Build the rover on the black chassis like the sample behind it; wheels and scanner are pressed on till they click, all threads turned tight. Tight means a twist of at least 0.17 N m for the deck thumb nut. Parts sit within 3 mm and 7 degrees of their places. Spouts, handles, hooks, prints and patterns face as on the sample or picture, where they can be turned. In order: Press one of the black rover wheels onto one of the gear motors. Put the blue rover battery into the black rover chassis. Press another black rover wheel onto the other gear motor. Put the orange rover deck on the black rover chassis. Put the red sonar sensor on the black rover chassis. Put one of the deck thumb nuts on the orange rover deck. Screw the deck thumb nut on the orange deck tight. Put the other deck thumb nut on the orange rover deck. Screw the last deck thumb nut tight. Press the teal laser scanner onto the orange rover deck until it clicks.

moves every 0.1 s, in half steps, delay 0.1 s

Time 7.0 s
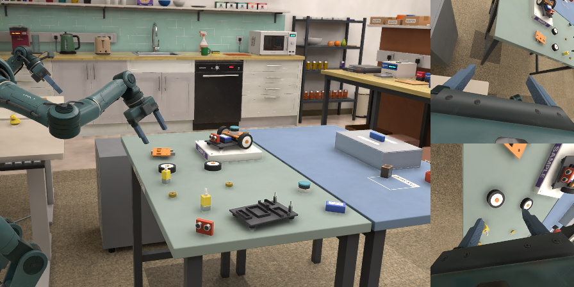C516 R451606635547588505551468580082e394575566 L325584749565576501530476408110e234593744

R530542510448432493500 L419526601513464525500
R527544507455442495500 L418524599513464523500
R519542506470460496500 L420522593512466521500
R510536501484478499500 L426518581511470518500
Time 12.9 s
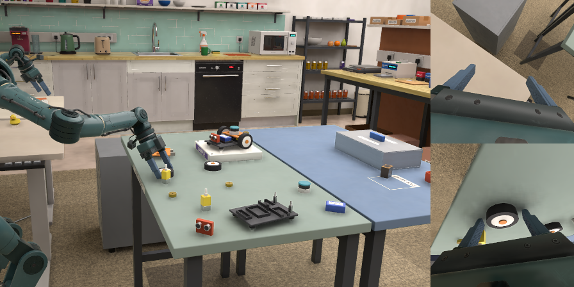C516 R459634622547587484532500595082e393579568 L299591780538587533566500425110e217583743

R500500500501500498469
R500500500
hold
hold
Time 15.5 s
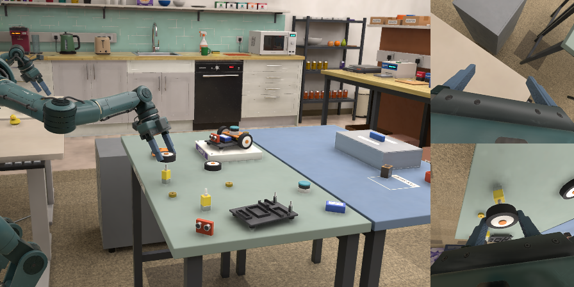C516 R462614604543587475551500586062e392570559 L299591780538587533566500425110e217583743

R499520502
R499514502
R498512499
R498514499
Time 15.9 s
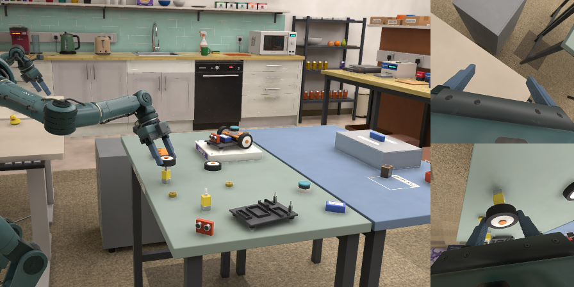C516 R462618604543587474553499585062e392571560 L299591780538587533566500425110e217583743

R500510500
hold
hold
hold
R500514500
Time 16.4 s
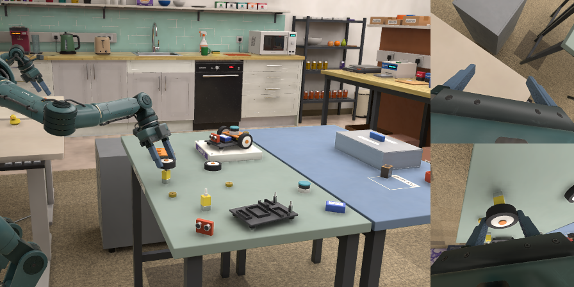C516 R462619604543587474553499585062e392572560 L299591780538587533566500425110e217583743

R500530500
R500540500
R500548500
R500552500
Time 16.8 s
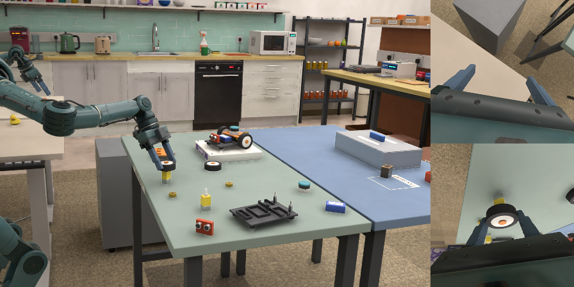C516 R462621604544586474553499585062e392572560 L298591780538586533566500425110e217583743

R500548500501500503500
R500530500
R500510500
R500496500
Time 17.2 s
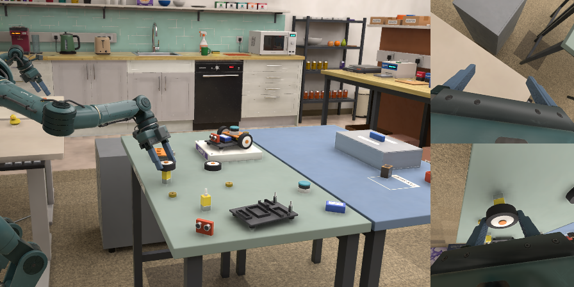C516 R462621604544586473553499585062e392572560 L298592780538586533566500425110e217583743

R500486500
R500484500
hold
hold
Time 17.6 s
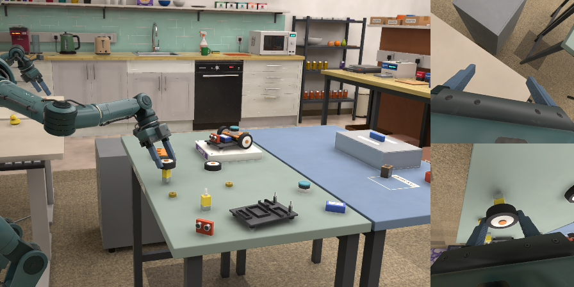C516 R462619604543587474553499585062e392572560 L299591780538587533566500425110e217583743

hold
R494484506501500503500
R486470516506502508500
R467468542514504522500
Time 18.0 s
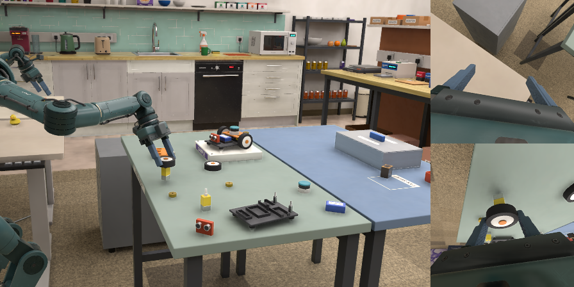C516 R461616606540588476553499584062e392571560 L299591780538587533566500425110e217583743

R448476565521504532500
R432484581524506540500
R428490587527508545500e511520548
R425492591528510548500
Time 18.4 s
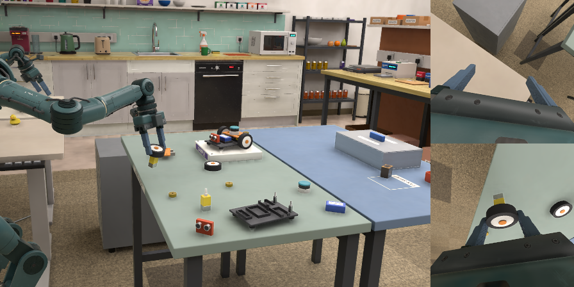C516 R448612622513599491558499582062e395573569 L299591780538587533566500425110e217583743

R425496591528508548500e509514547
R424494593528508548500e509504541
R425496591526508547500e510500539
R427496589526508549500e505508542
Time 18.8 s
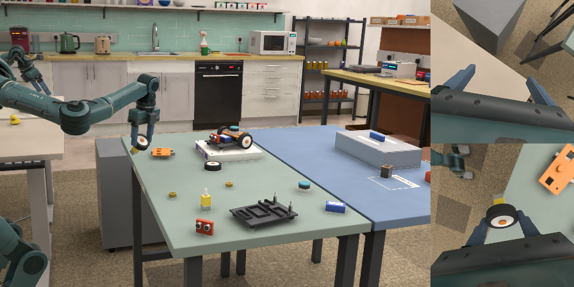C516 R431611642478597512562504578062e397575579 L299591780538587533566500425110e217583743

R427494589526508549500
R427494591523508550500
R428496587521508549500
R434496583522506548500
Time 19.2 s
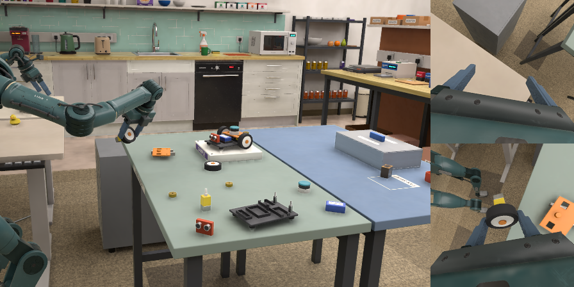C516 R416610662447579530564514576062e397580589 L299591780538587533566500425110e217583743

R441498575519506542500
R456502555515504530500
R471504535510502520500
R486502516505502510500
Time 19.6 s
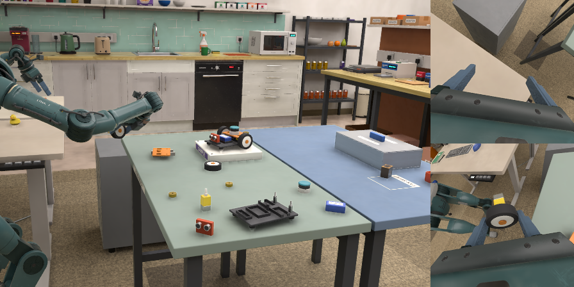C516 R406610675431560540562521576062e394586597 L299591780538587533566500425110e217583743

hold
hold
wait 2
B501498499
B503494498
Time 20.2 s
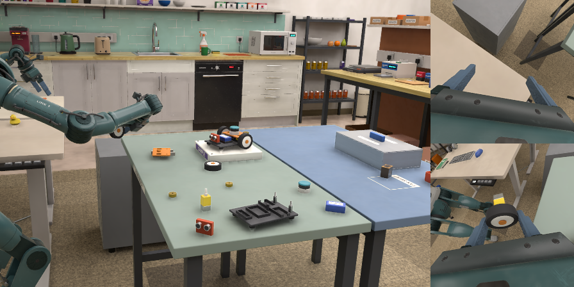C516 R405611675430559541562521575062e394587597 L299591780538587533566500425110e217583743

B504491497
B505489496
R500500500 B506487495
B508483494
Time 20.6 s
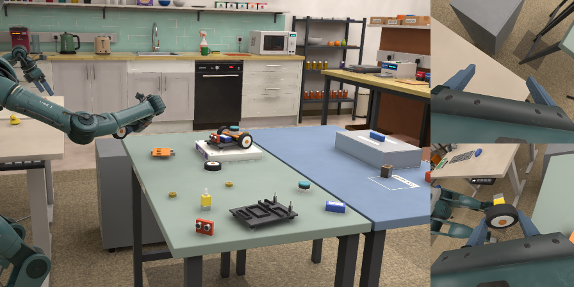C516 R410610672431559542563521575062e399587593 L304591778538587532565500424110e223583742

B509481492
B511478491
B511476491
B512474491
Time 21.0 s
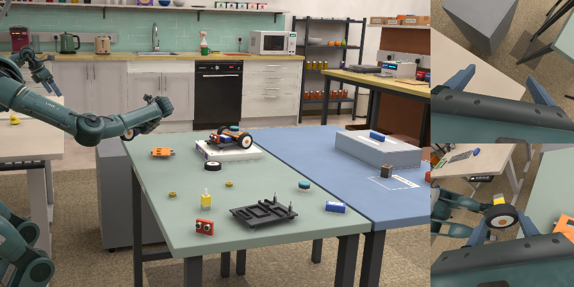C516 R420611665432559543565521573062e407587586 L317591773539587532563500422110e235583739

B513472489
B514470488
B515468488
B516467488
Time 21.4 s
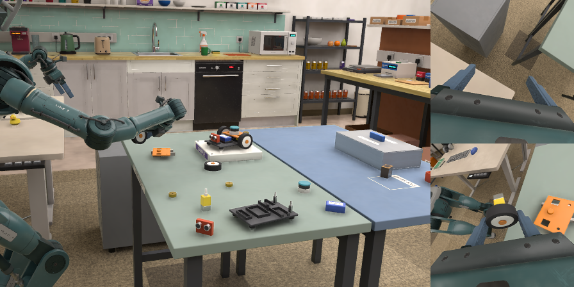C516 R434611655433559546567521571062e419587576 L334591766540587530561500420110e252583734

B517465487
B517463486
B517462485
B518462485
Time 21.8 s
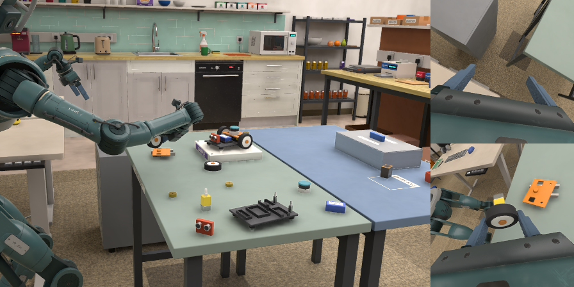C516 R450611641435559548570521568062e432587563 L355591757541587529557500418110e273583728

B518461486
B519460485
B519460485
B519460484
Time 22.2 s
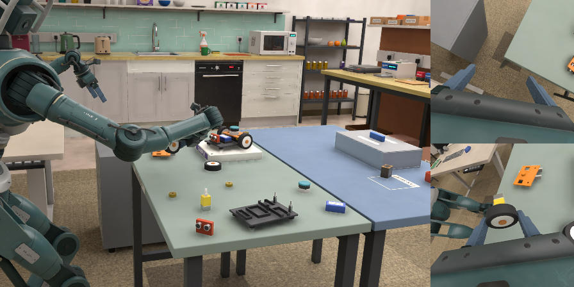C516 R468611626437559551573521565062e446587548 L378591745542587527554500416110e294583721

B518460485
B518460485
B518461485
B518461485
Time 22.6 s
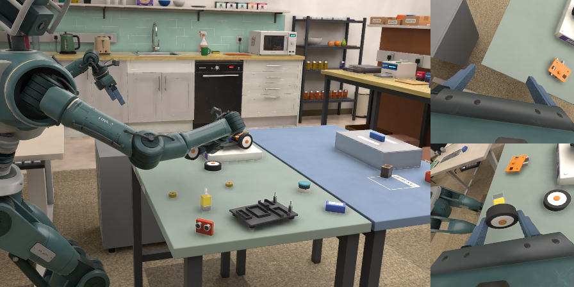C516 R485611609440559554576521562062e460587532 L401591732543587525550500413110e316583712

B518462486
B517463486
B517465487
B516466487
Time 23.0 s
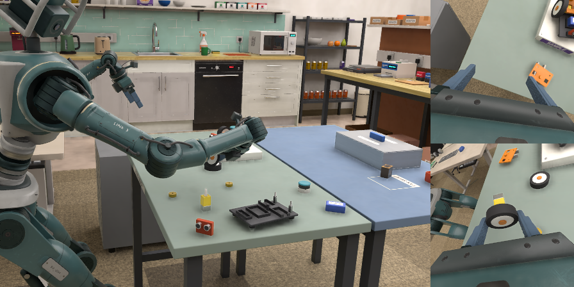C516 R500611592442559557579521558062e472587517 L422591720544587523546500411110e336583703

B515468488
B514470488
B514471489
B513473490
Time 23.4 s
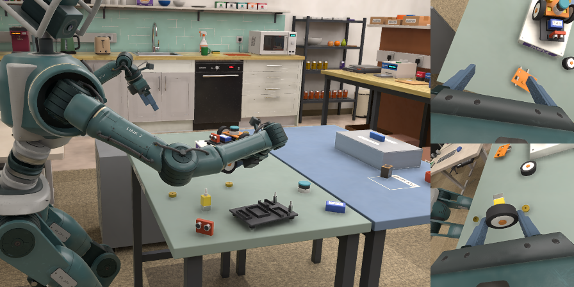C516 R513611578444559559581521555062e481587504 L439591708545587521542500409110e352583695

B511476491
B510478492
B509480492
B508483493
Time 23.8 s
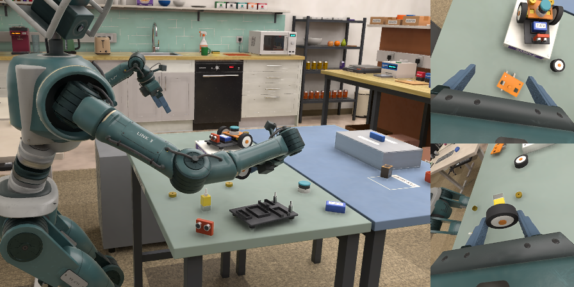C516 R522611567446559560582521553062e488587495 L452591699546587520540500408110e364583688

B507486495
B506489496
B504491496
B503494497
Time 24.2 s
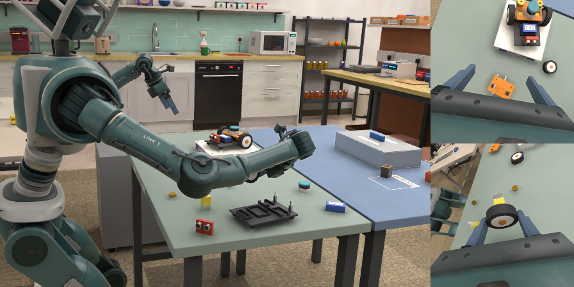C516 R527611561447559561583521552062e491587489 L459591694546587519539500408110e370583685

B502496499
hold
hold
B500499499
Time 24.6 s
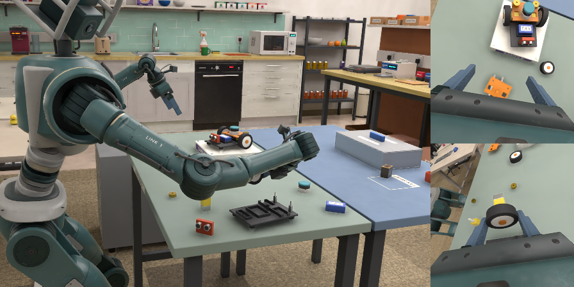C516 R528611559447559561583521552062e492587488 L461591692546587519538500408110e371583684

B501498499
B502497499
B502496499
B502495498
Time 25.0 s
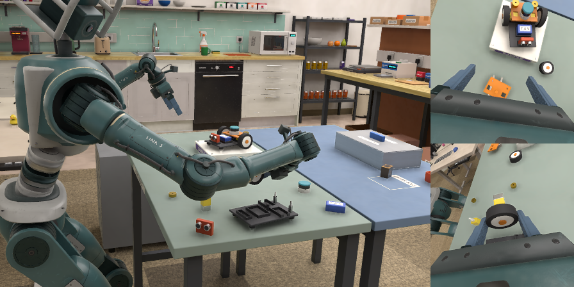C516 R529611558447559561583521551062e493587487 L462591691546587519538500407110e372583683

B503494498
B503493497
B503493497
B503493497
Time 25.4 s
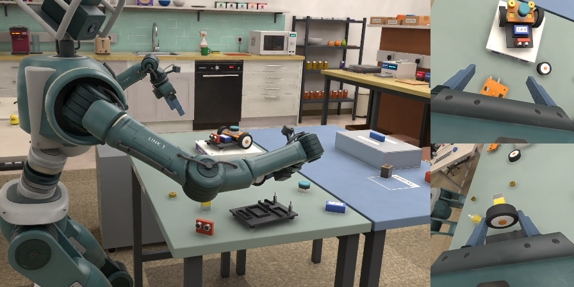C516 R531611555448559562584521551062e495587484 L465591689546587519537500407110e376583681

B504492497
B504491497
B504491497
B505491497
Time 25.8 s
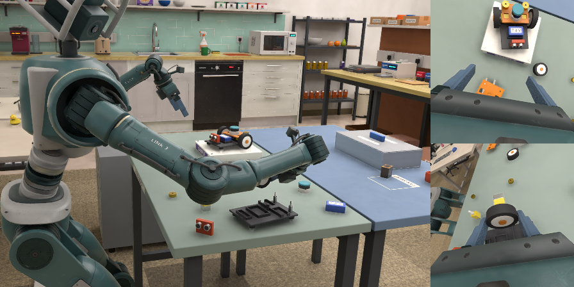C516 R534611551448559562584521550062e497587481 L469591685547587518536500407110e380583678

B505491496
B505491496
B504490496
B504490497
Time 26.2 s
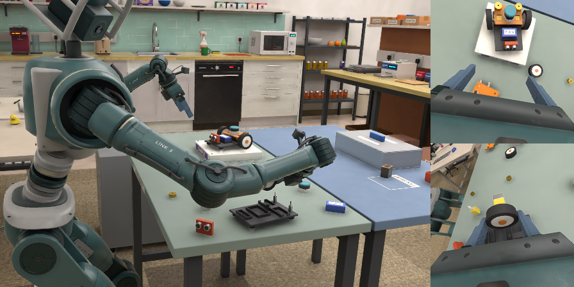C516 R537611547449559563585521549062e500587476 L474591682547587518535500406110e385583676

B504490497
B505491496
B505491496
B505491496
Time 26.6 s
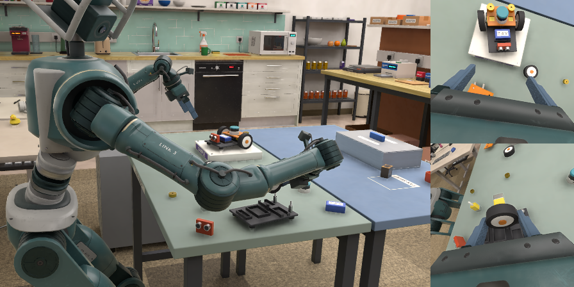C516 R541611542450559563585521548062e502587472 L479591678547587517534500406110e389583673

B504491497
B504492497
B504492497
B503492497
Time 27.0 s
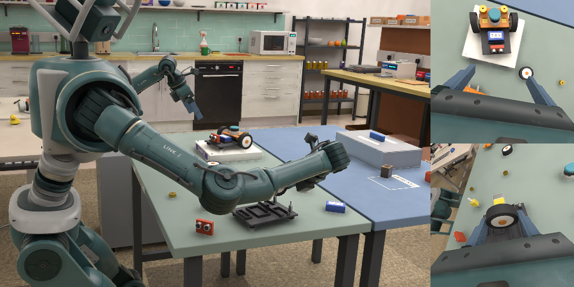C516 R544611538450559564586521547062e504587468 L483591674547587517533500406110e394583670

B503493497
B503494498
B503495498
B502495498
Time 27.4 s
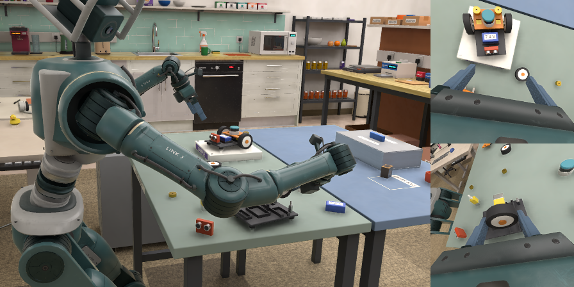C516 R546611534451559564586521547062e506587465 L486591671547587516533500406110e397583668

B502496498
B502497499
B501498499
hold
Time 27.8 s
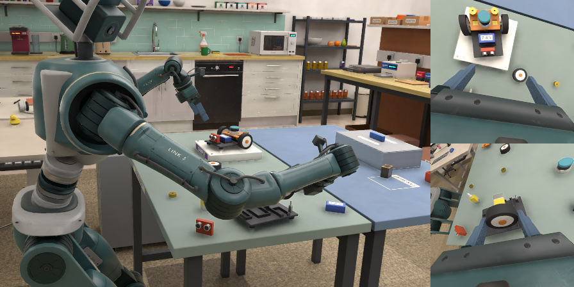C516 R547611532451559565586521546062e507587464 L488591669547587516532500405110e398583667

B500499500
hold
hold
hold
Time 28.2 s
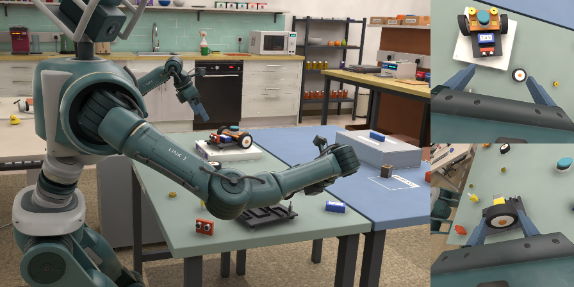C516 R547611532451559565586521546062e507587464 L488591669547587516532500405110e399583666

hold
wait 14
R504494493
R512494483
R520510473500502500500
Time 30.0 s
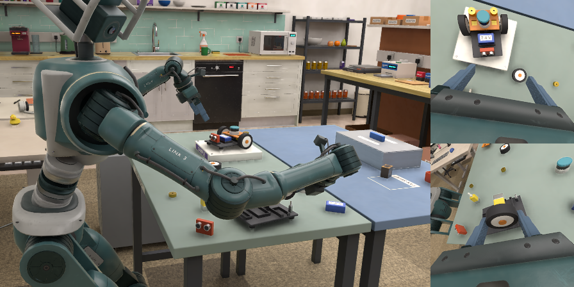C516 R548610530451559565586521546062e507586464 L488591669547587516532500405110e399583667

R521530469
R513538479502502501500
R507536492
R503522499
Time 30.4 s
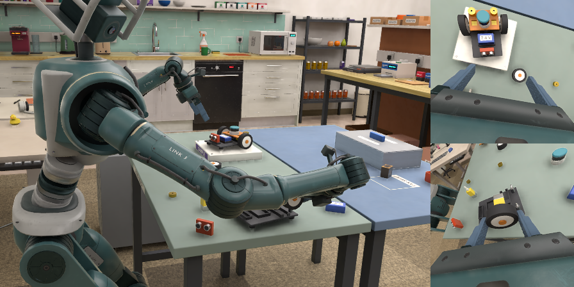C516 R551617526452558566587521545062e507586464 L488591669547587516532500405110e399583666

R500506500
hold
hold
R497506508497502501500
R495514515496502501500
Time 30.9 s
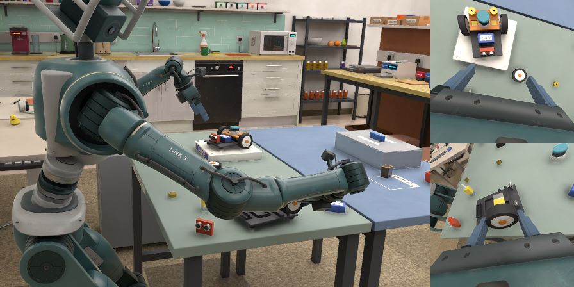C516 R551618526452558566587521545062e507587464 L488591669547587516532500405110e399583666

R495520513
R499522508497502501500
R499522504
R500518500500500500500
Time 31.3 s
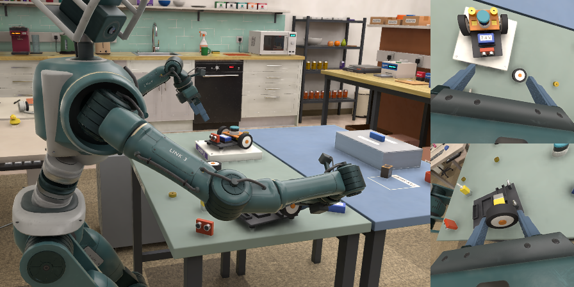C516 R551622528452560565587523543062e507588466 L488591669547587516532500405110e399583667

R500514500
R500510500
R501506504
R502502507503500499500
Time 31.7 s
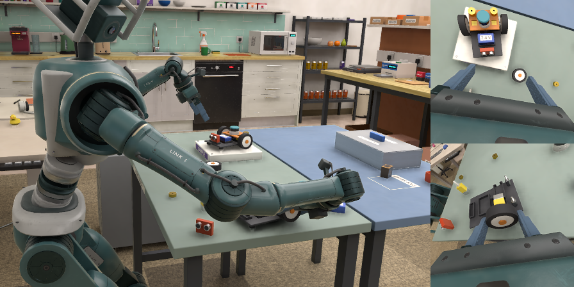C516 R551625528452560565587523543062e507589467 L488591669547587516532500405110e399583667

R503504505511500493500
R502508501522498486500
R501510498527498484500
R501510498525500483500
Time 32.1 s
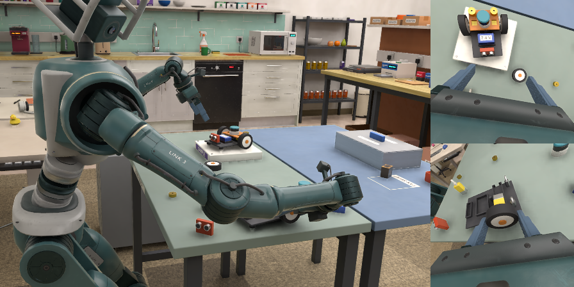C516 R551627529456556570588512546062e504592465 L488591669547587516532500405110e399583666

R499512497516500491500
R499510497505500497500
R501506498
hold
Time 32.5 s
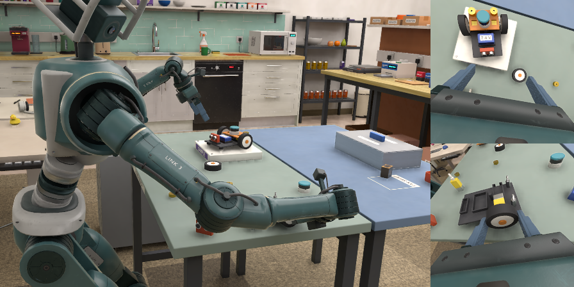C516 R551629529459552575588502547062e503594464 L488591669547587516532500405110e399583667

hold
hold
R500500500500500500514
hold
hold
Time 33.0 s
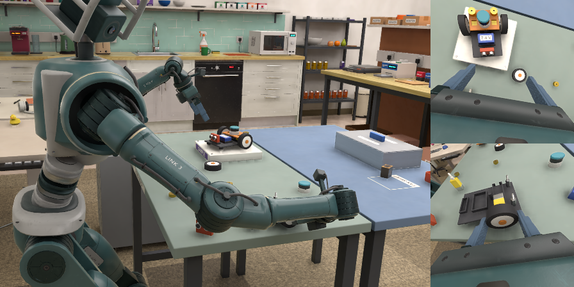C516 R551629529459551575588502547066e503594464 L488591669547587516532500405110e399583666

hold
hold
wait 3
R504486489498502499500 L512500489500502500460
R511470474494506500500 L529500476500504500460
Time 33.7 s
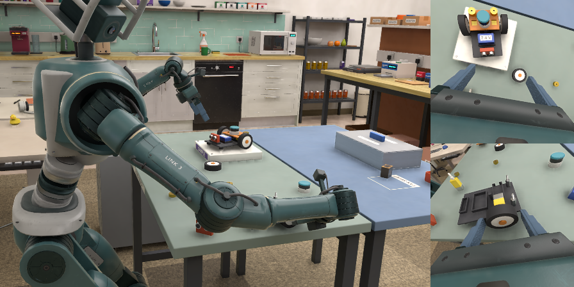C516 R551629529459551575588502547076e503593463 L488591669547587516532500405110e400583667

R513456456482518504500 L552506459500506500460
R510450444470532507500 L574514445501508498460
R507448435461548510500 L586520434501510498462
R504448427456562510500 L592522428501510498500
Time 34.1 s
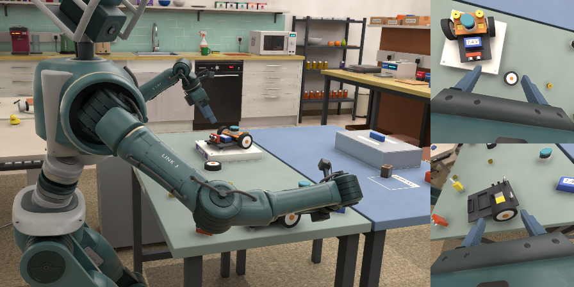C516 R553619518471563572595512529076e499587448 L501594659548586514527500404077e416587664

R501452429457570509500 L593524426499510497500
R500454430462574506500 L593524426499510497500e589524454
R498456432469576504500 L593524426501510498500
R498458432472578501500 L593526426501512498500
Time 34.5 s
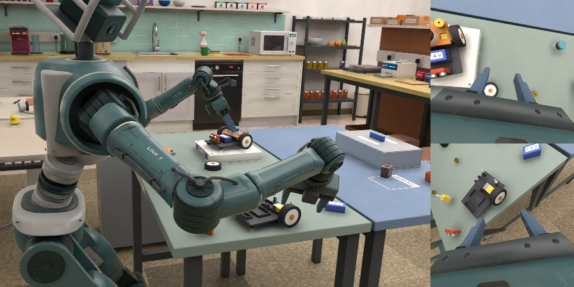C516 R554609503502582557595517472076e489575430 L521599643550586510520500402053e435592654

R498458432477580499500 L595526427499512496500
R497458435483580494500 L594526428499510496500
R498460438489576490500 L592528428501510496500
R498466444493568489500 L592528428501510498500
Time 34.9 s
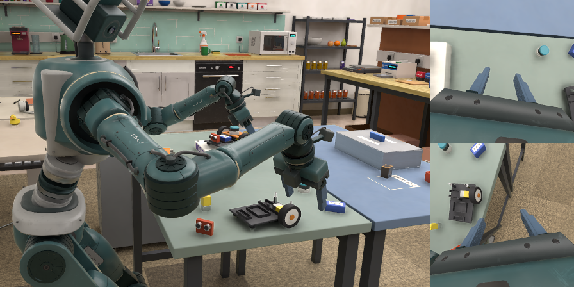C516 R553600488533589532562505422076e479563420 L542604627552585506511500401053e452591643

R497474459497552490500 L594528428499510497500
R498484474498534493500 L592530428499510496500
R500492487499516496500 L589530431499510496500
R499498496 L581528437499510497500
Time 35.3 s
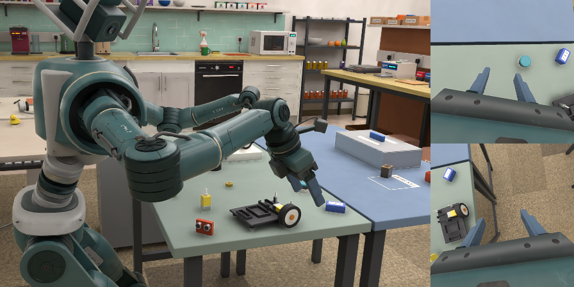C516 R553594480547587516533499406076e476558417 L562611611553585502504500400053e466587628

L560524455499506497500
L539522473499504497500
L519514487
hold
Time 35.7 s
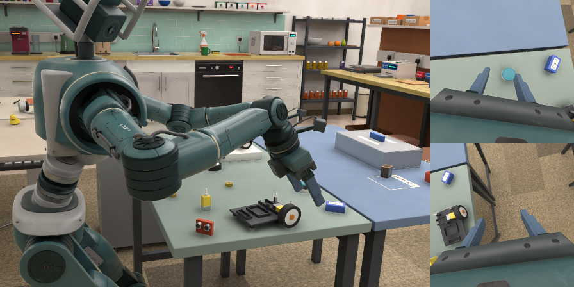C516 R553594480548586516532499405076e475558417 L573616602554584499499500400053e472583619

hold
hold
hold
hold
